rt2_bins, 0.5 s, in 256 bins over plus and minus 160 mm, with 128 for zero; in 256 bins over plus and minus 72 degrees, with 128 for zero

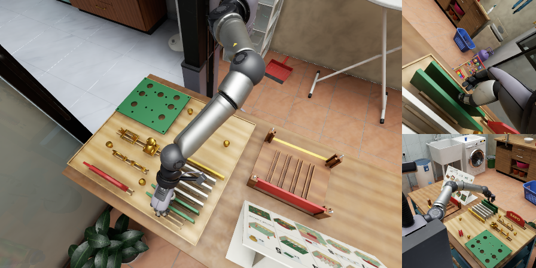R 156 -747 90, 1 0 -100, -4 -100 0, 15, tips 13 26 105, 20 53 106, 6 53 106, -9 34 55. Base. Camera 311 -789 748, -24 42 -88, 89 46 -3

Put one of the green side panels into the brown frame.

0 128 128 118 128 128 128 208 128 128 128 128 128 128 128 128 128 128 128 128 128 128 128
